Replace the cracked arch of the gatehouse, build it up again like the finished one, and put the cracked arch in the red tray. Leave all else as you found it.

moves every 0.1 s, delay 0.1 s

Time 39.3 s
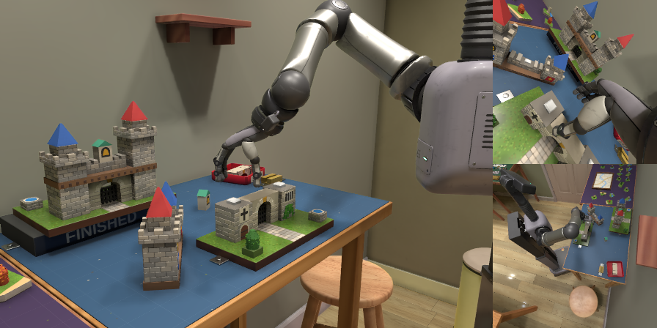C513 R492551446498600495408500538069t513498604i518580605m503580605r489581603e546474498

R460482465501477500500
R460482465501477500500
R461482465501477500500
R461483465501477500500
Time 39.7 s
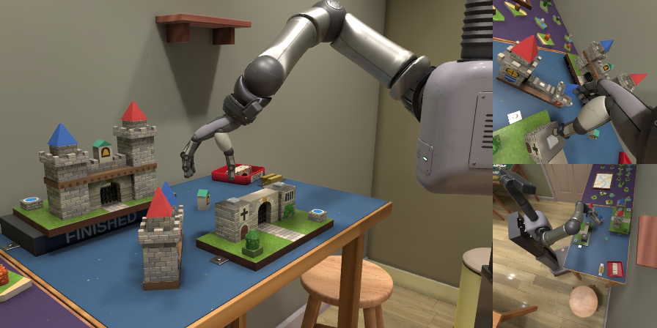C513 R479546435500600496401500514069t513498604i518580605m503580605r489581603e541476492

R462483465501477500500
R464484467501478501500
R471487473501482501500
R479491480500487501500
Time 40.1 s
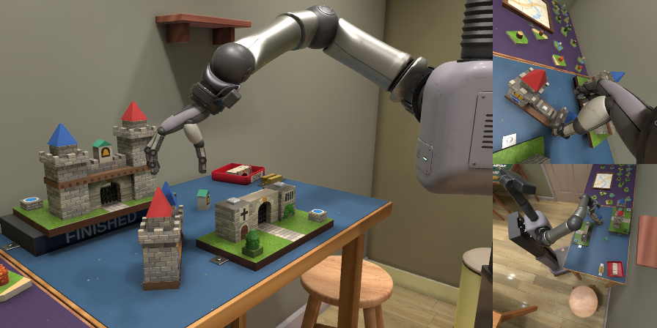C513 R466541424501600498401501490069t513498604i518580605m503580605r489581603e536480485

R488495489
R495497495500496501500
hold
hold
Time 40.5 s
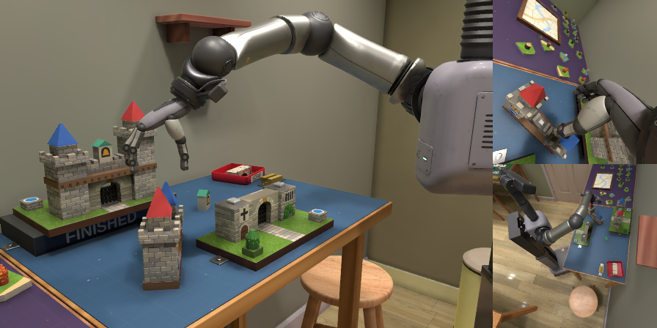C513 R462539421500600498402500481069t513498604i518580605m503580605r489581603e534482483

R501499499500500500500
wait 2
R501506499
R501514499
R501530499
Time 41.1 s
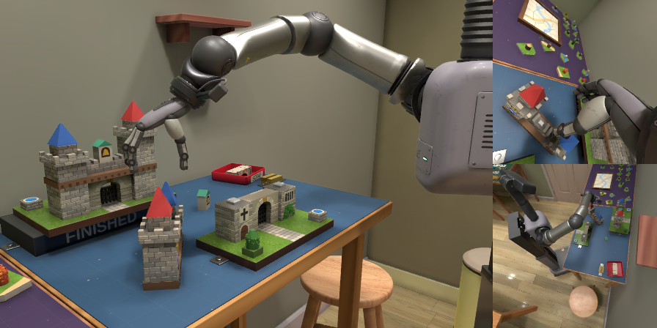C513 R462540421500600498402500481069t513498604i518580605m503580605r489581603e534483483

R501545500
R501558500
R501563500
R502560500
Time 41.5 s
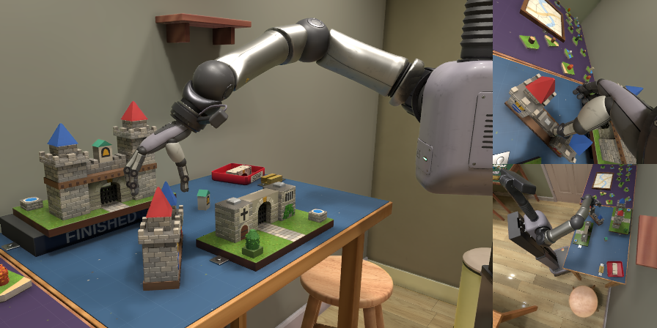C513 R462554421500600498402500481069t513498604i518580605m503580605r489581603e531489482

R502554500
R502543499
R502535497e493520494
R501531495e494520494
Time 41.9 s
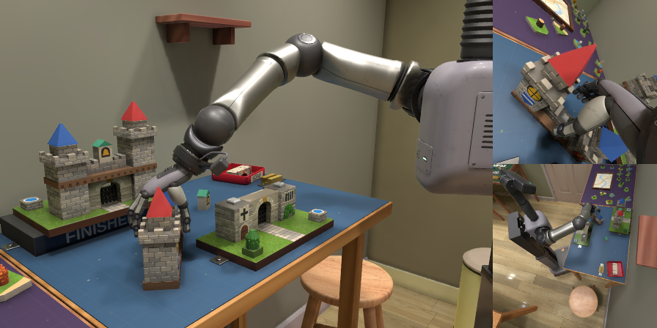C513 R462571421501600498402500481069t513498604i518580605m503580605r489581603e528496479

R501529494t500504500i500495500m500496500r500497500
R501525495t500505500i500494500m500495500r500496500
R502518496t500505500i500494500m500495500
R501511497t500505500i500494500m500495500r500496500
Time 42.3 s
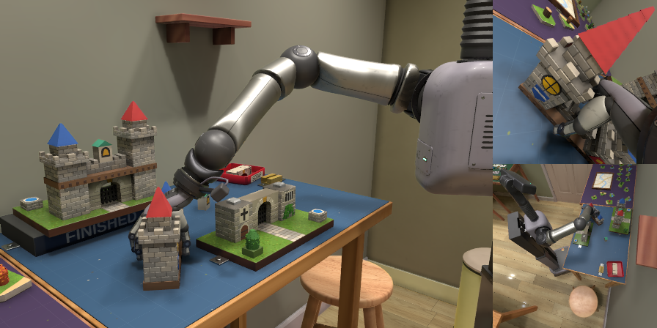C513 R462579419501600498402500481063t513501605i518576605m503577605r489578603e527500478

R502507498t500505500i500494500m500495500r500496500
Rt500501500i500494500m500495500r500496500
Rt500499500i500499500m500495500r500496500
Rm500495500r500496500
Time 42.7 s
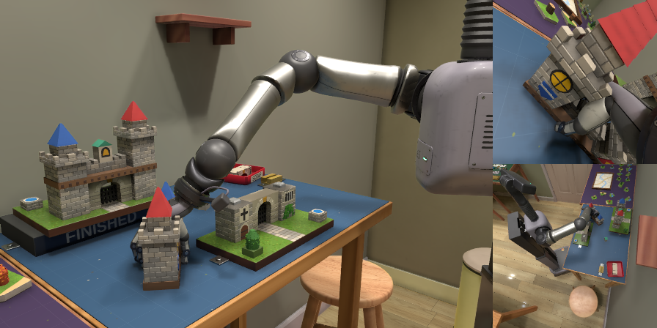C513 R463582419500600498402500481055t513504604i518571605m503572605r489573603e526502477

Rm500495500r500496500
Rt500501500m500495500r500495500
Rm500495500r500495500
Rm500495500r500495500
R501501500501500499500t500508500i500496500m500498500r500499499
R502500500503500500500t501522499i500488499m500495499r500497499
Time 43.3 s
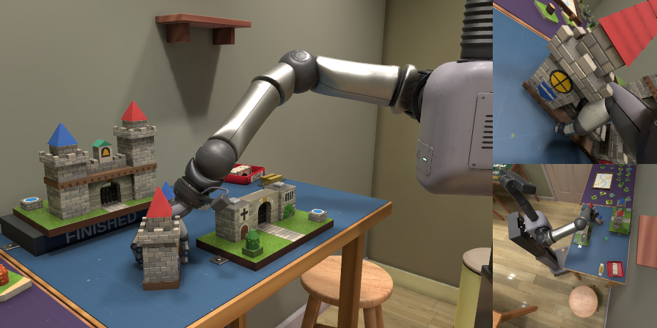C513 R462582419500600498402499481054t513503604i518570605m503569605r489567603e526502477

R502498500505500500500t502535494i500482497m500491498r500495499
R502495499505500501500t502537493i499480497m500489498
R501492499505500501500t502537492i499478496m500488498r501494499
R501489499t502537491r501493499
